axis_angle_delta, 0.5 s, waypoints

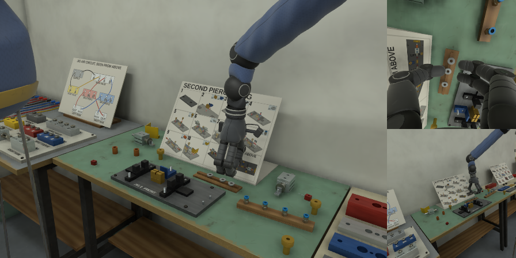R 585 -483 61, -1 0 -100, -97 23 1, 24, tips 0 -24 158, 15 23 160, -15 23 160. Base. Camera -317 -604 521, 91 25 -34, 27 -96 2

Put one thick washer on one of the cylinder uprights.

position: 0.2 0.0 -2.4; rotation: 0.20 -0.95 -0.23 0.1; gripper: 1.8; thumb: 0.0 0.5 -0.2; index: 0.0 -0.3 -0.1; middle: 0.0 -0.4 -0.2
base: 0.0 0.0 0.0
